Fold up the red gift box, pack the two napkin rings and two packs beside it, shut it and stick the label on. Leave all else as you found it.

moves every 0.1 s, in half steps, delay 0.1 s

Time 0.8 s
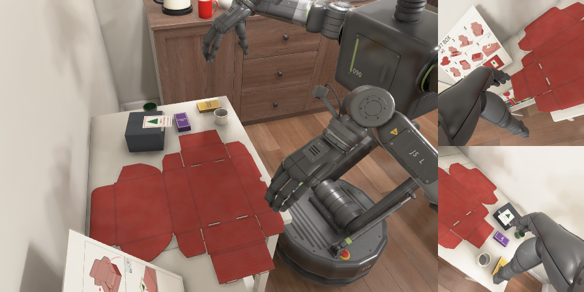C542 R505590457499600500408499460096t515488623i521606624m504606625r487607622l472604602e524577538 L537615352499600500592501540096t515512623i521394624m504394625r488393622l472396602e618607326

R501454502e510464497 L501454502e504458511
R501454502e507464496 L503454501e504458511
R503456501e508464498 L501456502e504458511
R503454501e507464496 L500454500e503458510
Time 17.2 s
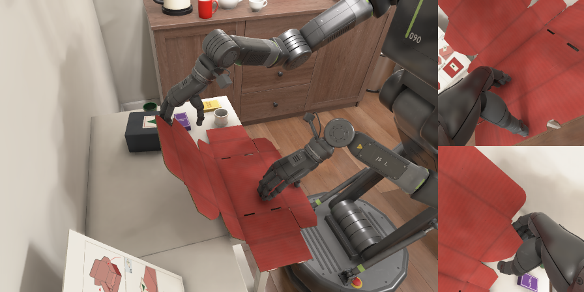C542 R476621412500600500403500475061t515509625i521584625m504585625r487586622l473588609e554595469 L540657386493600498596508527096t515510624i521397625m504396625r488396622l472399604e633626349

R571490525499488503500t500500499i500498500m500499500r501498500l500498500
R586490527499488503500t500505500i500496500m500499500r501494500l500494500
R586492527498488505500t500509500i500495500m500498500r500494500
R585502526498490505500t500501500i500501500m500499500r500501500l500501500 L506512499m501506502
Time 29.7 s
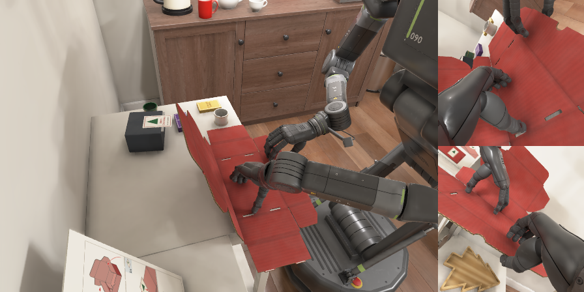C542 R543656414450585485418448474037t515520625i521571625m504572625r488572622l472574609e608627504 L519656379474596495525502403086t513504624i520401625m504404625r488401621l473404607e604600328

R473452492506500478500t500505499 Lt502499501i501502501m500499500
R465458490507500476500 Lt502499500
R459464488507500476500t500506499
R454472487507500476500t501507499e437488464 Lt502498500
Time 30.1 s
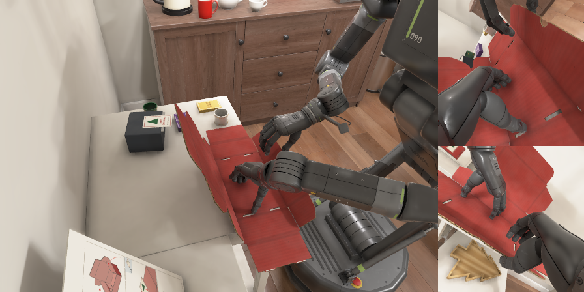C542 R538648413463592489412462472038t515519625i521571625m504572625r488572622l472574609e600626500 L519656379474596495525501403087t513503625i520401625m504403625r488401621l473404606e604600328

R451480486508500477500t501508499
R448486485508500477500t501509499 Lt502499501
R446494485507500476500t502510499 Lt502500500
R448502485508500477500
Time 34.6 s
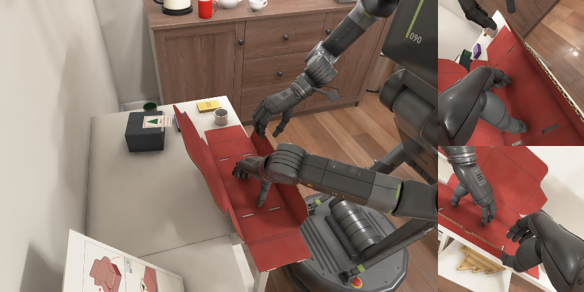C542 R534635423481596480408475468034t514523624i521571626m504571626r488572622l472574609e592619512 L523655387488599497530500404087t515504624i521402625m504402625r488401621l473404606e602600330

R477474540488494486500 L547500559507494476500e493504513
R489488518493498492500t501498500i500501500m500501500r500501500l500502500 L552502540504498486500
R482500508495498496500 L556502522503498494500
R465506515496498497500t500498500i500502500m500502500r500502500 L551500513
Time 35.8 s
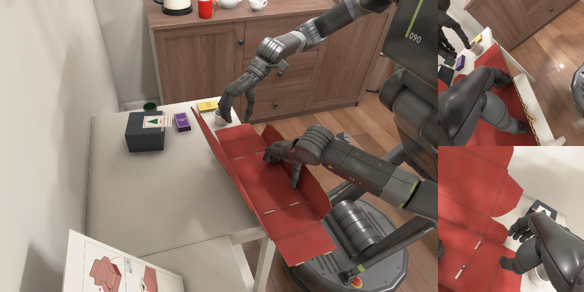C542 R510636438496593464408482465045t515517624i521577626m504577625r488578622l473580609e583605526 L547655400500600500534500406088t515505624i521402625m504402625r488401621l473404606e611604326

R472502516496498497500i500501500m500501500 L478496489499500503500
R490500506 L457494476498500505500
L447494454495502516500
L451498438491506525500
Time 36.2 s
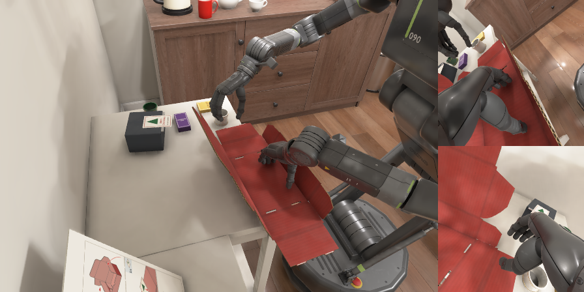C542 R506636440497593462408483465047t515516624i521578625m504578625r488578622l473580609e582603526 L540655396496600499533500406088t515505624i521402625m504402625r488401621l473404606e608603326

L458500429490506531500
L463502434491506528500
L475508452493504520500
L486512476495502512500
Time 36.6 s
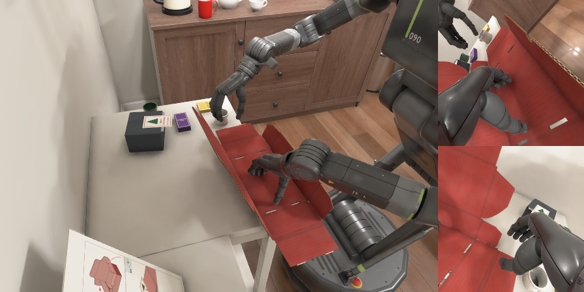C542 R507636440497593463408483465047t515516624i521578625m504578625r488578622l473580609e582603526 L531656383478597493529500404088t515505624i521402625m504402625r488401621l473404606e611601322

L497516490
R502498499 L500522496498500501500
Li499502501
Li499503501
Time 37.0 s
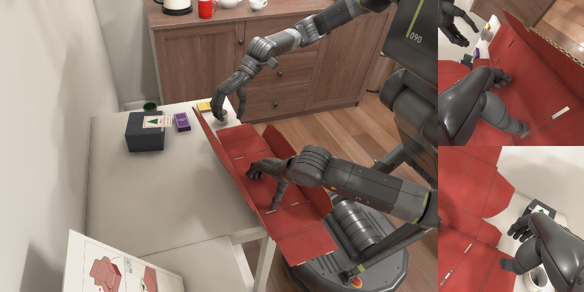C542 R507636440497593462408483465047t515516624i521578625m504578625r488578622l473580609e582603526 L531656383474596494529502404089t514505624i521400625m504402625r488401621l473404606e612601322

L501522497
hold
Lt501499501
R481506483500508500500 Li499503501
R454518455500520500500 Lt502499501
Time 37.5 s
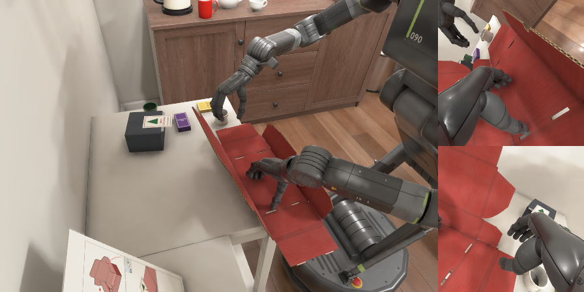C542 R506636440496593462408482466047t515516624i521578625m504578625r488578622l473580609e582604525 L531656383474596494528502404089t514506624i521401625m504402625r488401621l473404606e612601322

R439530436500528500500
R441536435500530500500 Li500503500
R464544452500524500500 Lt502498500
R496552477 Lt502498500
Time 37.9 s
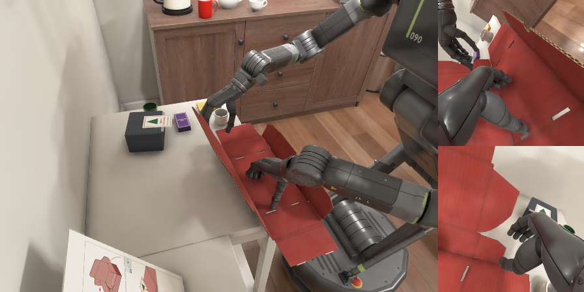C542 R496643428490592463403483483047t515516624i521578625m504578625r488578622l473580609e578613507 L530656383474596494528502404090t515506625i521401625m504402625r488401621l473403606e612601322

R519554496
R526550506500502500500
R524538505
R519528505 Lt502497501i500504501
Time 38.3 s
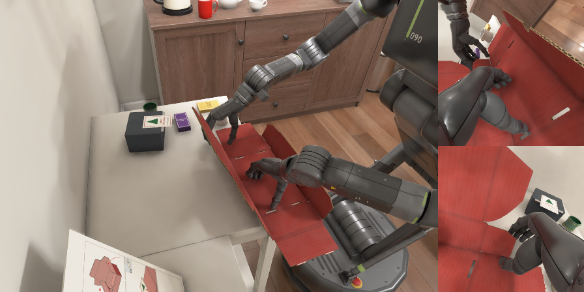C542 R501653428489593464403483485047t515516624i521578625m504578625r488578622l473580609e584617506 L530656383474596494528502404090t515506624i521400625m504402625r488401621l473403606e612601322

R514518504 Li500505501
R509514504 Lt502496501
R507506505501492497500
R511496512503476494500e474466544
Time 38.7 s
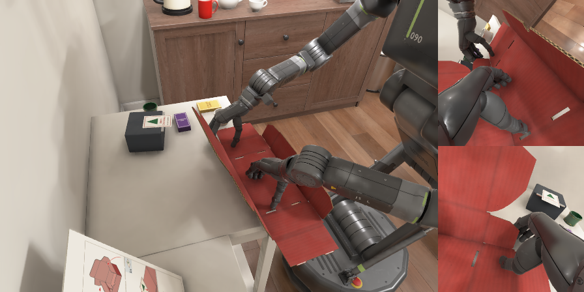C542 R503655429489592463403482485045t516519624i521578625m504578625r488578622l473580609e586618507 L530656383474596494528502404090t515506624i521400625m504402625r488401621l473403606e612601322

R516488516504466491500t499496501e461448558
R517482518503462489500e460444556 Li500506502
R521482509501470490500t500502500i500499500m500499500r500495500l500496500e471456539
R526484501502480492500t501512498i500494499m500497499r500494500l500494500e486474524
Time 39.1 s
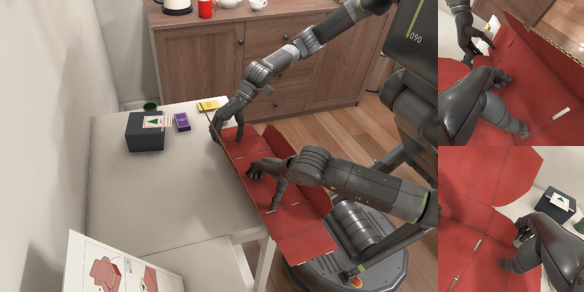C542 R507652432502593464407489464048t515515625i521578626m504578625r488578622l473580609e580610516 L530656383474596494528502404090t515506624i521401625m504402625r488401621l473403606e612601322

R531486490502490492500t501521496i500489498m500495499 Lt503495500i500506501
R533490481503496494500t502530491i500484497m500492498
R532494475501500497500t502520494m500494499 Li500507501
R528498468499504503500t501513495i500491498m500496499
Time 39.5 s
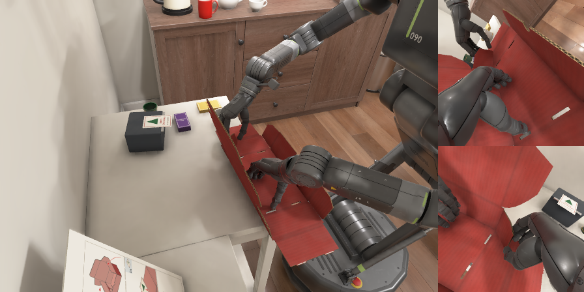C542 R513650430509594466409493458012t517542619i521566624m504571624r488572622l473574609e579607519 L530656383474596494528502404090t515506624i521400625m504402625r488401621l473403606e612601322

R522500462496506509500t500504499i500496499m500499500 Lt502494502
R516502459494506515500t500499501i499500500m500501500
R508504473495504512500t500500502i500495500m500494500r500496500l500496500 Li500508501
Rt498480507i501507503m500498502
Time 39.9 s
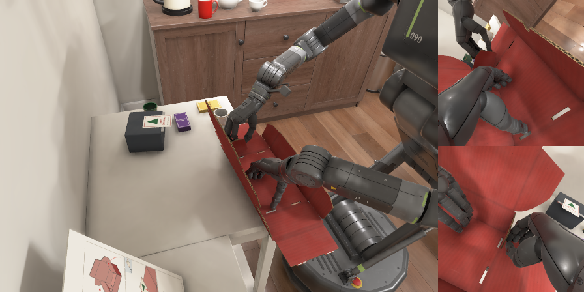C542 R518650423500593463409485462004t517546618i520561623m504568623r488571622l473573610e584613515 L530656383474596494528502404090t515506624i521401625m504402625r488401621l473403606e612601322

Rt498481506i501508503
Ri501510503
Ri500506502 L497500499500500500500t503493502i500509502
R499500498i500504501 Lt503493501
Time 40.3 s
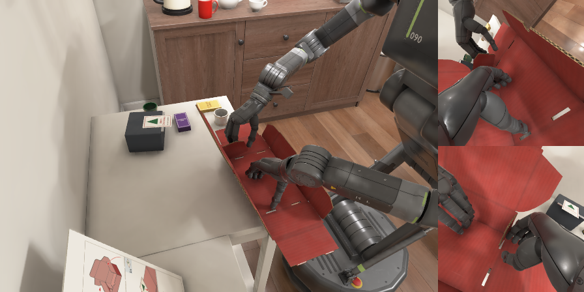C542 R517650423500593463409485462025t515528624i521568626m504567625r488568622l473570610e584613515 L530656383474596494528502404090t515506624i521401625m504402625r488401621l473403606e612601322

hold
Ri500501500 Lt501496500i500501500
Lt500497500i500499500
Ri500499500 L504508500t500498500i500498500
R503500494499502503500i500498499 L504514500499500498500t499499501i500497500
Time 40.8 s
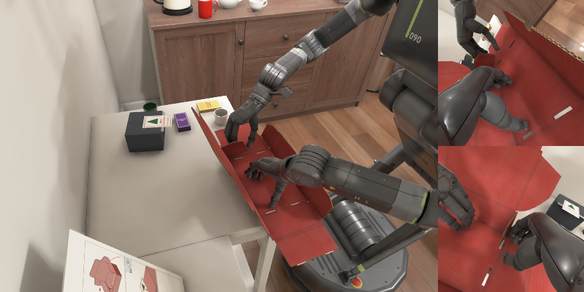C542 R517650423500593463409485462027t515527624i521571626m504567625r488568622l473570610e584613515 L530656383474596494528502404082t517501625i521407626m504402625r488401621l473402606e612601322

R506500490497502504500 L507520501498498497500t499500500i500497499
R508500489497502504500i500498499 L508526498495498496500t499501500i500497499
R506500478495504512500 L508530498t500502500i501496499
R504504454492510523500i501498500
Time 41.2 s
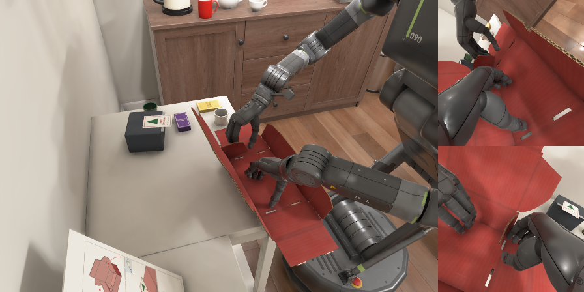C542 R518650421498593462408483464026t515527624i521569625m504567625r488568622l473570610e585614514 L530656383474596494529501404083t514501625i520405626m504402625r488401621l473402606e612601322

R498508439491514528500 Lt502503500i502496500
R489508435489514529500 Lt502504499i503494499
R486506450492510523500
R491504471496506514500i500501500 Lt503505499i504494499
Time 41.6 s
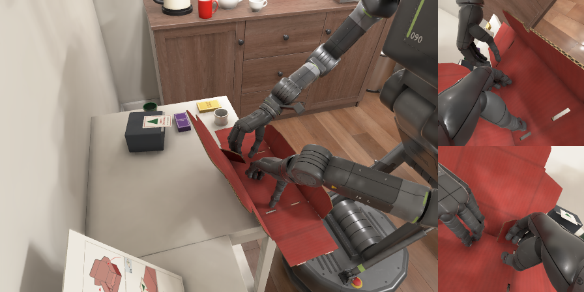C542 R517651410477587457411463473025t515527624i522566625m504567625r488568622l473570610e596625500 L530656383474596494529502404085t513502625i519403626m504402625r488401621l473402606e612602322

R493502488i500502500 Li504495499
R495502496499502503500 Lt504505499
Li504496499
Lt504503499
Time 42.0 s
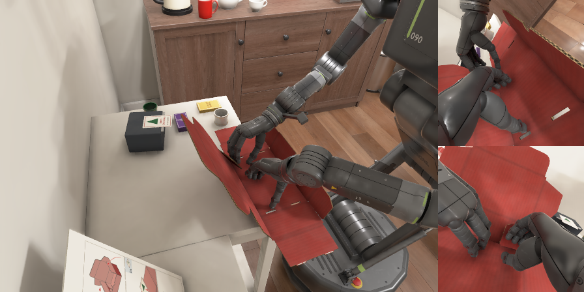C542 R516651407472586457412459475025t515527624i521566625m504567625r488568622l473570610e598626497 L530656383474596494529502404088t514505624i520401625m504402625r488401621l473402606e612602322

R496484509502498495500t500499500i499502501m500501500 Li504497500
R496454521502492487500
R503434535502488478500t500498500i499503501m500502500r500501500l500501500
R523438545502484471500i500503500 Lt502500500i504500500
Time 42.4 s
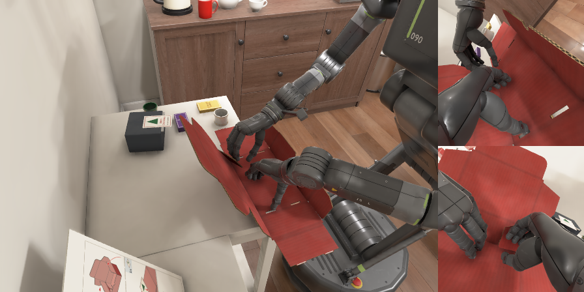C542 R516646410478587457411463473028t515526624i521568626m504568625r488568622l473570610e592622503 L530656382473596495529503404091t516506624i520399625m504402625r488401621l473402606e612602322

R532450553502482471500t500498500i500504500m500502500r500503500l500503500
R529460560502482471500i501501499m500502500r500502500e460438584 Li504501500
R508470571502488476500t500497500i500502500m500503500r500503500l500503500 Lt502499501
R485484584504494479500i500501500 Li504502501
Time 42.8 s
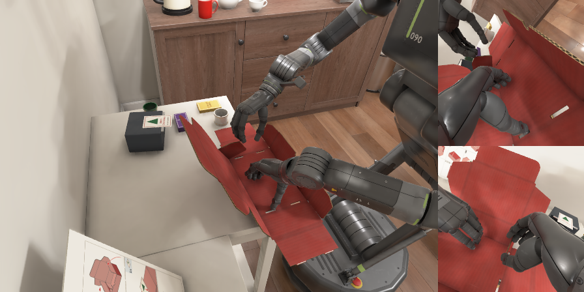C542 R522637419497590457409479463032t515524624i521572626m504570625r488571622l472573610e586614515 L530656383474596495529503404091t516507624i521399625m504402625r488401621l473402606e612602322

R473492575504498486500
R482498542502498492500r500501500 Lt501498501i504503501
hold
hold
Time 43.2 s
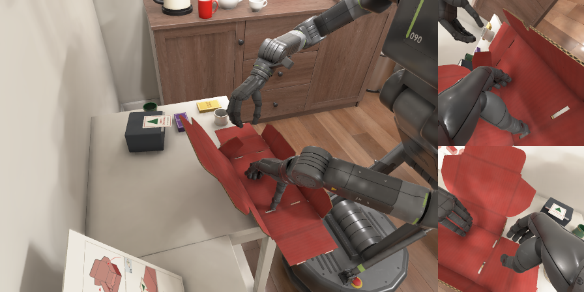C542 R520635432507591459409489460036t514522624i521572626m504572625r488573622l472575610e583604526 L530656383473596495529503404091t516507624i521400625m504402625r488401621l473402606e612602322

Lt501497501i504503501
Lt501497500
Li505504501
Lt501497500
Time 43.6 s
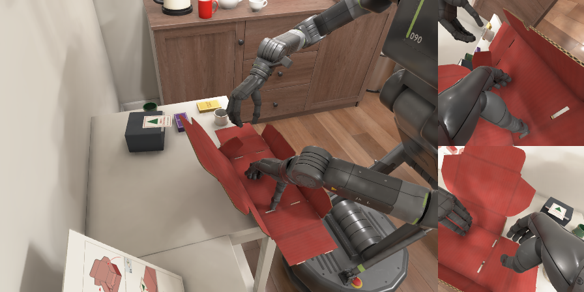C542 R520635432507591459409489460036t515522624i521572626m504572625r488573622l472575610e583604526 L530656383474596494530502405090t515506625i521399625m504402625r488401621l473402606e612602322

R499502498 Li504505501
Lt501496501i504506501
hold
Li504507502
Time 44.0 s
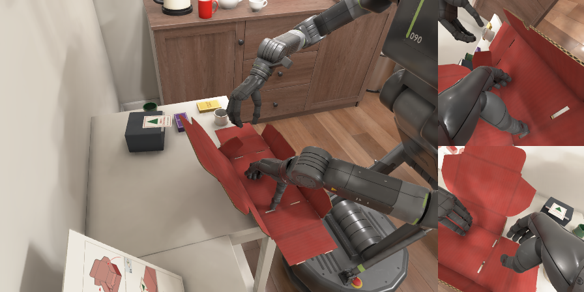C542 R520635432507591459409489460036t515522624i521572626m504572625r488573622l472575610e583604526 L530656383473596495530503405091t515506624i521399625m504402625r488401621l473402606e612602322

hold
Rt500497500i500502500m500503500r500502500l500503500 Lt501495501i504507502
R495502503498500501500i500503500r500503500 Li504508502
R492504507494500501500i500502500r500502500 Lt500495501
R489506509492502502500t501496500i500504500m500503500r500504500l500504500
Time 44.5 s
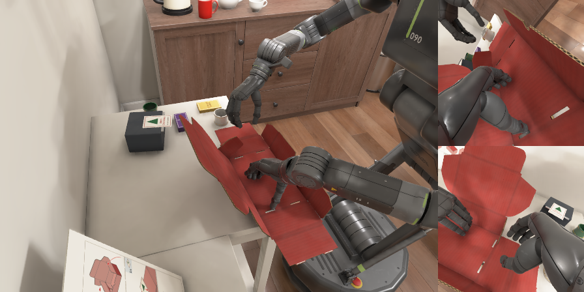C542 R519636432507590457409488460041t514519624i521575626m504575625r488576622l472577610e583604527 L530656383473596495530503405090t515506624i521400625m504402625r488401621l473402606e612602322

R489506509492502502500t501498500i500502500m500502500r500502500l500502500 Li504509502
R489508509494500501500t500495500i500505500m500505500r500505500l500505500 Lt501494501
R489506509494500501500t500498500i500502500m500502500r500502500l500502500
R490506508492500502500t500494500i500505500m500506500r500505500l500505500 Li504510502
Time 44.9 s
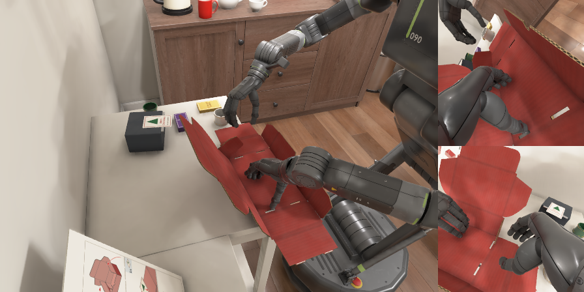C542 R517637434506588453409485461050t515515624i521579626m504579625r488580622l472582610e585604528 L530656383473596495530503405090t515506624i521400625m504402625r488401621l473402606e612602322

R490506508492502502500t500498500i500502500m500502500r500502500l500502500
R490508508492502502500t500494500i500506500m500506500r500506500l501503500
R490506508492500502500t500498500i500502500m500502500r500502500l500501500
R490506508491500500500t500493500i500506500m500506500r500506500l501504500 Lt501493502i503511502
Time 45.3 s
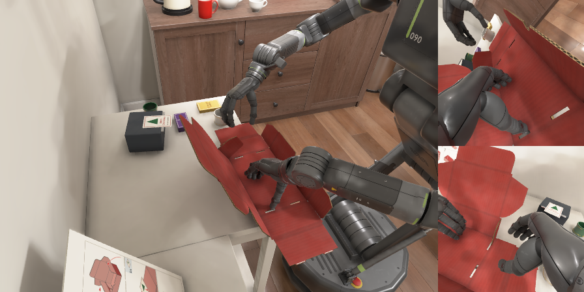C542 R516638435504586449409482463059t515511624i521584626m504584626r487584622l473585610e586604529 L530656383473596495530503405090t515506624i521400625m504402625r488401621l473402606e612602322

R488506507493502499500t500497500i500502500m500502500r500502500l500503500 Li503511501
R487510501492502498500t500493500i500506500m500506500r500506500l500507498
R486514492493504495500t500497500i500502500m500502500r500502500l500503499 Li504511501
R485518485492506490500t500494500i500506500m500506500r500506500l500505498 Lt501492501i504512502
